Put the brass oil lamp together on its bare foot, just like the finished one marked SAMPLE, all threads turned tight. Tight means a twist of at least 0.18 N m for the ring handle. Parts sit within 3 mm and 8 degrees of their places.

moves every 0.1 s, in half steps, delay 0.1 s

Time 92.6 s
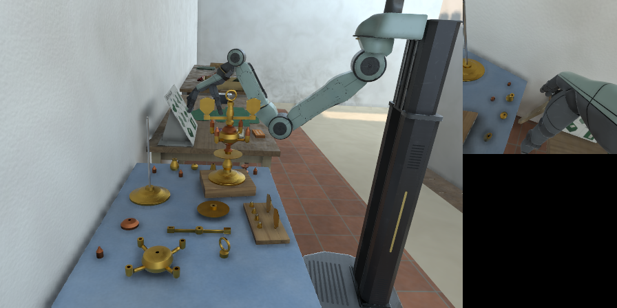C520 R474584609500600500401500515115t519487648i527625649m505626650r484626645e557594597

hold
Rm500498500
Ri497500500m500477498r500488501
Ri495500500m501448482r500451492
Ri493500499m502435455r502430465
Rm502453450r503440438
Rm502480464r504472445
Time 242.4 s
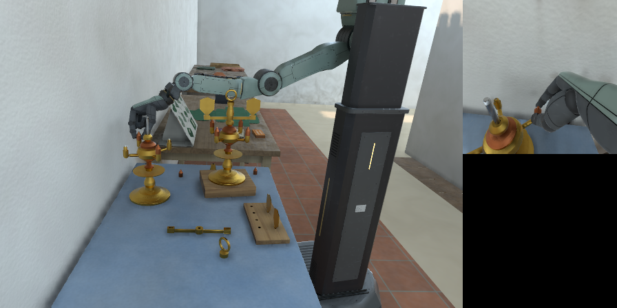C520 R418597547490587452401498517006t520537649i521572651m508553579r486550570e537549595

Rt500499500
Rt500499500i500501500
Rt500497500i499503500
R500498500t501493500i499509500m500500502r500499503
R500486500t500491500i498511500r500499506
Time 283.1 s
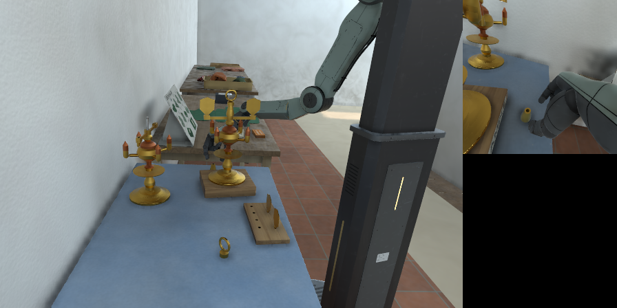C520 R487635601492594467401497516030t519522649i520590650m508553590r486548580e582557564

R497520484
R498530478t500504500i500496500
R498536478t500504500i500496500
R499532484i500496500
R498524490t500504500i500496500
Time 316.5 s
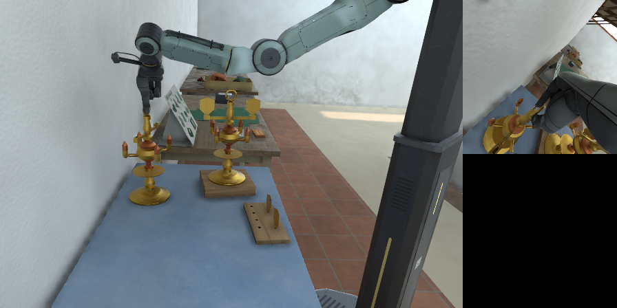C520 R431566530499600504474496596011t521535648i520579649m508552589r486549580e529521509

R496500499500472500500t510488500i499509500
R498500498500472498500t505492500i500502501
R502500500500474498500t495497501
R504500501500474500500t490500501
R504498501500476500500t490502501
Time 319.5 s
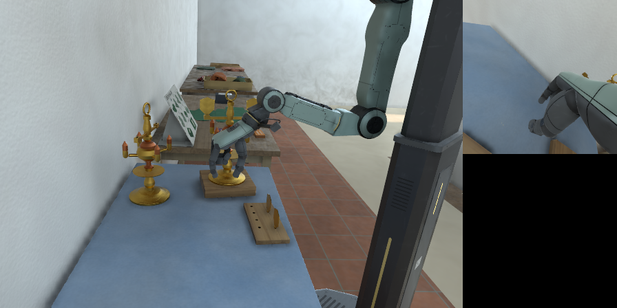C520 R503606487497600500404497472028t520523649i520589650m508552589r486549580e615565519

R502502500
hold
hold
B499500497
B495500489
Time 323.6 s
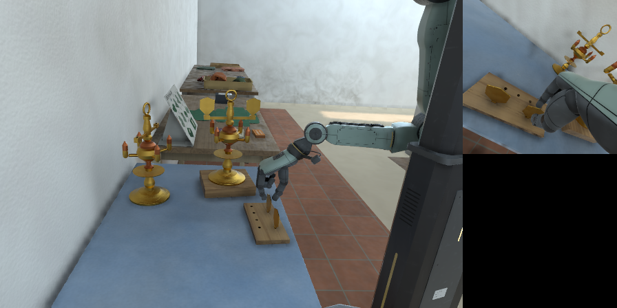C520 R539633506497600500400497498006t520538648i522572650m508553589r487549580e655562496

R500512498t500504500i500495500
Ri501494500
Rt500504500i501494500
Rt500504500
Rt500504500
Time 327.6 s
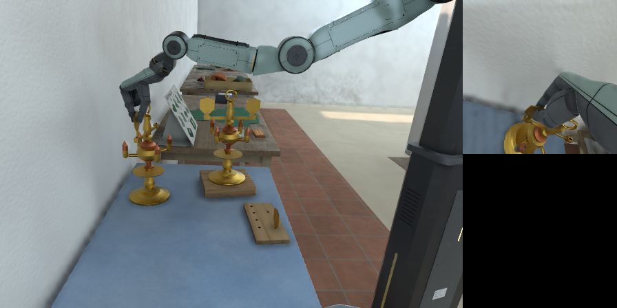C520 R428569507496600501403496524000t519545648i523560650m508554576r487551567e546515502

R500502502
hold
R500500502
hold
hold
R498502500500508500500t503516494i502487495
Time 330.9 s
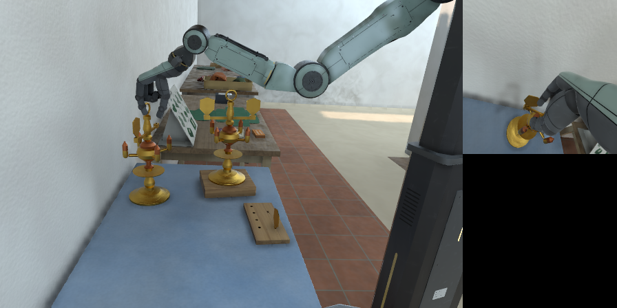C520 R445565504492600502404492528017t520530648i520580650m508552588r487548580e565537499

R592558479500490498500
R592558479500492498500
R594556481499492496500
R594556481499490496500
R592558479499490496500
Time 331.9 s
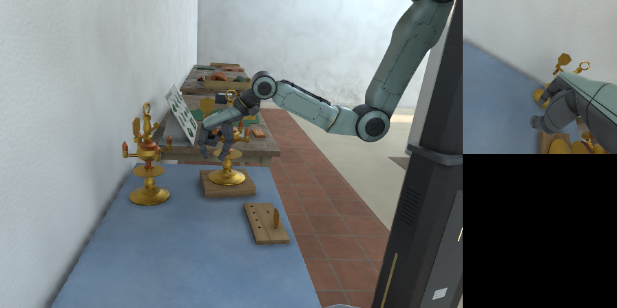C520 R496595493495600501401495511015t520532649i520580650m508552589r487548579e616563499

R592554479500492498500
R592556479500492498500
R590556482500492498500
R590554480500492498500
R590554480500492498500
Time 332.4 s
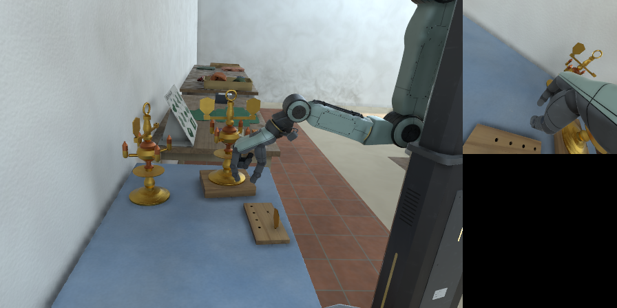C520 R522610488496600501400496503015t520532649i520580650m508552589r487548579e642564501

R582550483498492498500
R569544486498494498500
R553536489500496498500
R539528490
R525518493500498500500
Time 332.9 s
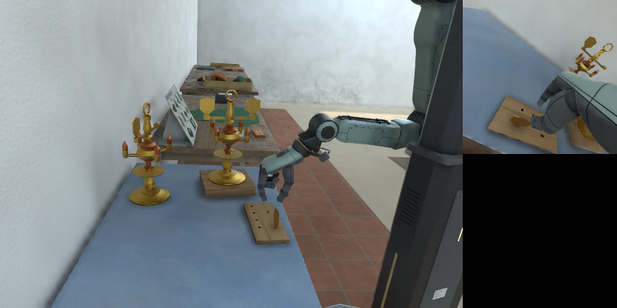C520 R541622484497600500400497498015t520532649i520580650m508552589r487548579e658562504

hold
R502502500
hold
hold
R500512498t500503500i501496500
R501522496t500504500i501495500
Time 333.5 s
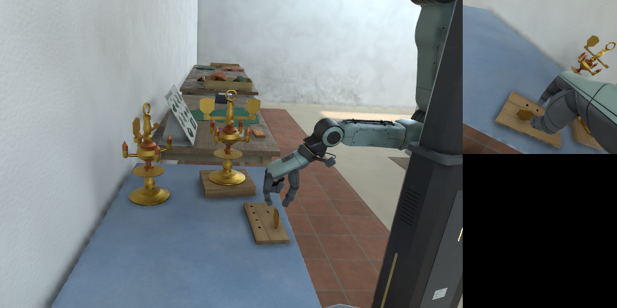C520 R543624483497600500400497497015t520532649i520580650m508552589r487548579e659561505

R501530494t500504500i501495500
R501536494t499504500i500495500
R499534496t499504500i500495500
R500526498t500504500i500495500
R500518498t500504500i500495500
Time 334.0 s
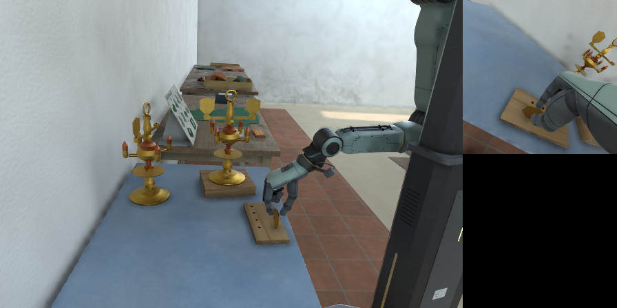C520 R543633482497600500400497497004t519539649i521572650m508552589r487548579e658562505

R500512498t500504500i500495500
Rt500504500i501495500
Rt500504500i501494500
Rt500504500
Rt500504500
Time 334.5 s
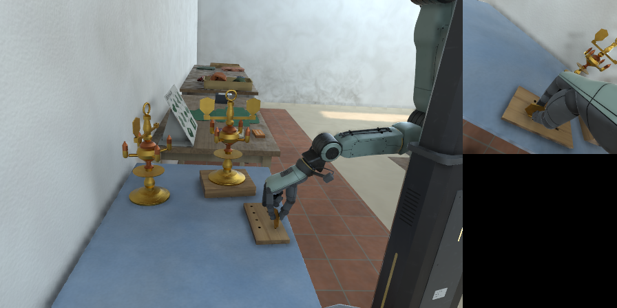C520 R543635481497600500400497497000t519544649i522565651m508552589r487548579e657562505

Rt500501500i500497499
Rt501506498i501492497m500500499r500500499
R500498500t501511496i502486495m500499496r500500496
R500486500t502515494i503484494
R496472503m500500496r500500496
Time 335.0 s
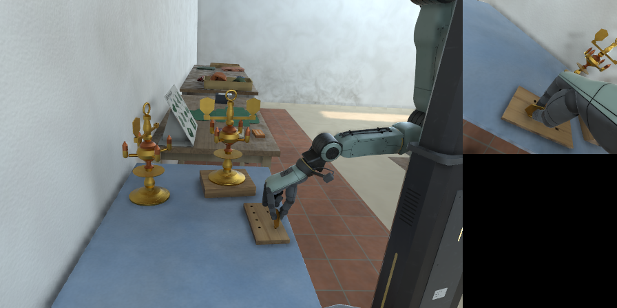C520 R543635481497600500400497497000t520546648i522562650m508552587r487549577e658562505

R480460514500502500500t502515495m500500496r500500497
R459456529500504500500m500500496r500500497
R437454541500506498500m500500496r500501497
R424454548500506498500
R420452549500506500500t505514495m500500496r500501497
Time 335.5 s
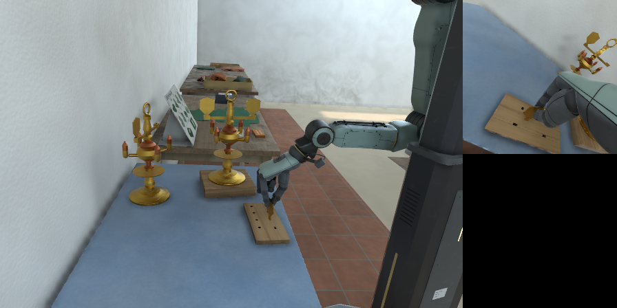C520 R533623488497600500400497501000t517547648i523562650m508552581r487549572e648564501

R422454550502506500500
R422452550502506500500m500501497r500501497
R424452550500506500500
R424452550500506500500
R422452550502504500500t506514496m500502499r500501499
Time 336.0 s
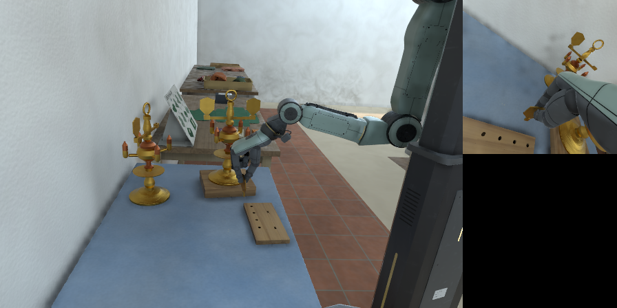C520 R511611502498600499400498506000t517547648i523562650m508553577r487551568e626564500

R422452550502504500500
R422452550502506500500
R422452550502506500500
R422452550500506500500
R422450550500506500500
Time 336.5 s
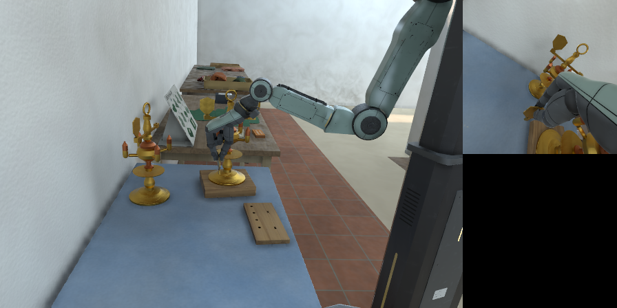C520 R489598516499600500401499510000t518547648i523562650m508554576r487551567e601559505

R424452550502506500500t507514495
R424452550502506500500
R424450550500506500500
R424450550500506502500
R422450550502506502500
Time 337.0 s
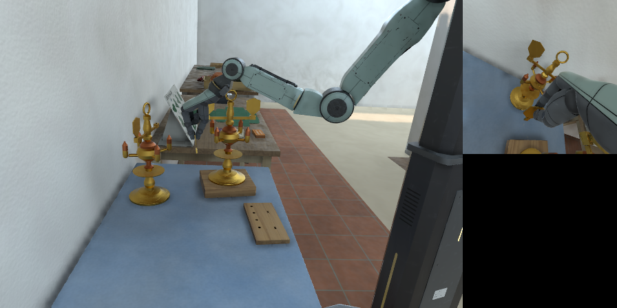C520 R468584530500600500401500516000t518547648i523562650m508554576r487551567e578547513

R422452550502506502500
R422456550500506502500
R424464546501506504500
R425470544501506504500t508514495i502486495
R436478537501504504500
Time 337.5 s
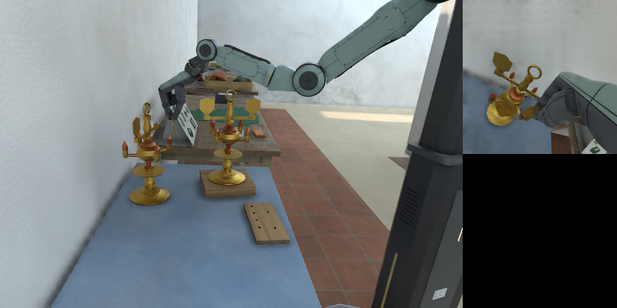C520 R446573543500600500402500521000t518547648i523562650m508554576r487551567e557527520

R447482531501504506500
R458488525
R465490519501502504500
R480494510
R493498504
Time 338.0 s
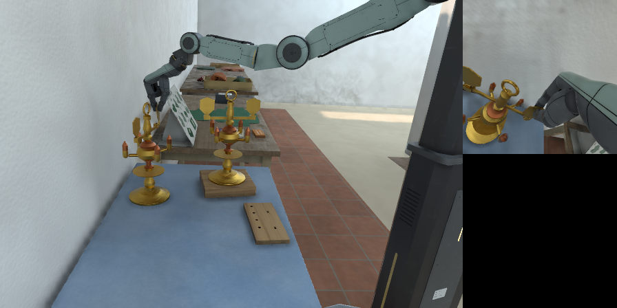C520 R433569551498600500403498524000t519547648i524561650m508554576r487551567e548511525

hold
hold
R502502500504510507500t508515495
R502504500506520511500
R504506497509524513500
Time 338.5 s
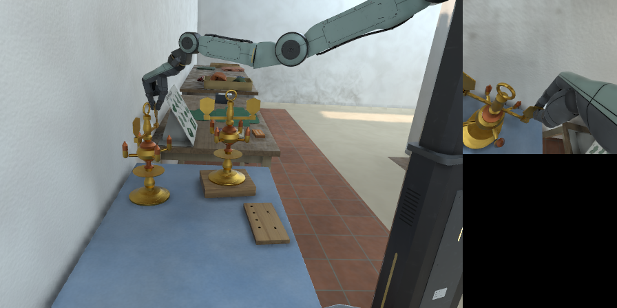C520 R433569551494600502404493529000t519547648i524561650m508554576r487551567e550516522

R504508499511524514500
R504508499511520512500
R502512502508516509500
R500516502
R500512500
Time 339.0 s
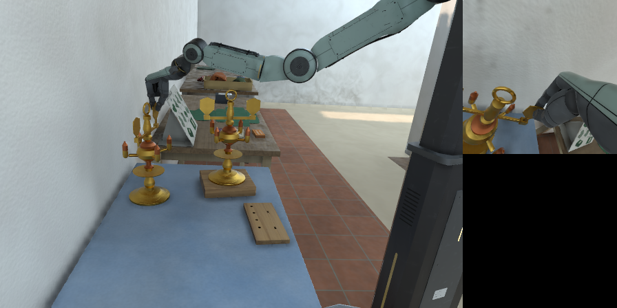C520 R433571552485598512413481545000t519547648i524561650m508554576r487551567e555524517

hold
hold
R500498500
hold
R500500500500502500500t506511496i500490496
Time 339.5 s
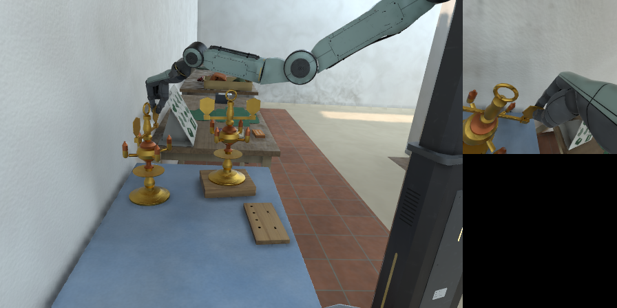C520 R433572552485598512413481545000t519547648i524561650m508554576r487551567e555524517

R500500500t502504499i500496499
R500502500t500499500i501500500
Ri501500500
Ri500501500
Rt501499500
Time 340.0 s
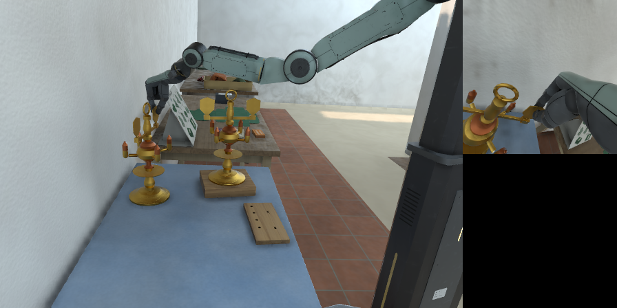C520 R433572552485598512413481545000t519545648i525563651m508554576r487551567e554524517

R500498500t501497500i500503500
R500486500t501493500i499511500m500499504r500499503
R500472500t500490500i497513500m500498508r500497507
R502452500t500489500i497513499m500498509r500497508
R502434500t500489500i497510499m500499508r500498507
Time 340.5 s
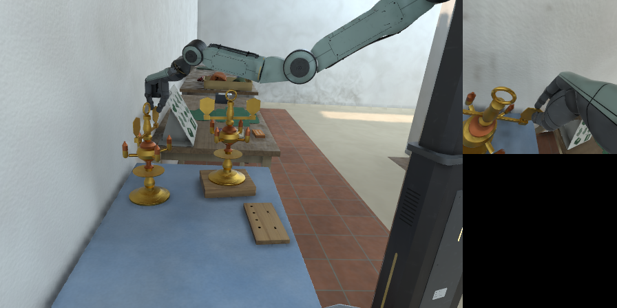C520 R433568552485598512413481546008t519537648i522574651m508553582r487549572e554524517

R500424500t500489500i498510499m499500506r500500505
R500428500t500488500i498510500m499500503r500500504
R500442500t500488500i499511500m500500502
R500460500t500489500i499510500r500500501
R500478500t500494500i500507500
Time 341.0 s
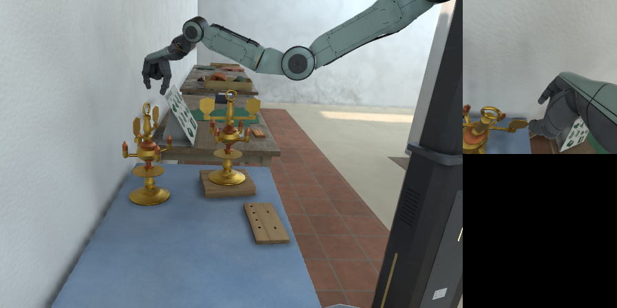C520 R433550552485598512413481545033t519519648i520590650m508552589r487548580e552520517

Rt500498500
Rt500501500
hold
hold
hold
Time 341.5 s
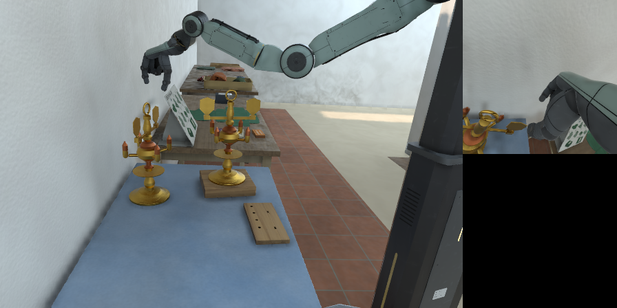C520 R433548552485598512413481545039t519516648i520595650m508552589r487548579e552520518

hold
hold
hold
hold
hold
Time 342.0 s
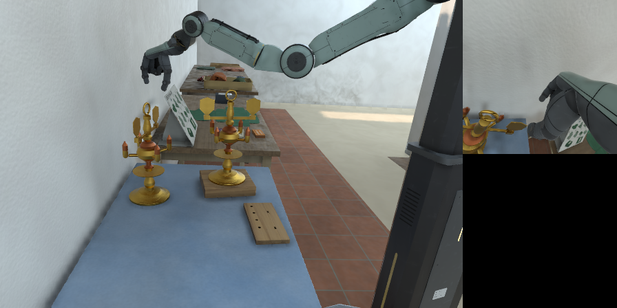C520 R433548552485598512413481545038t519516648i520595650m508552589r487548579e552520518

done
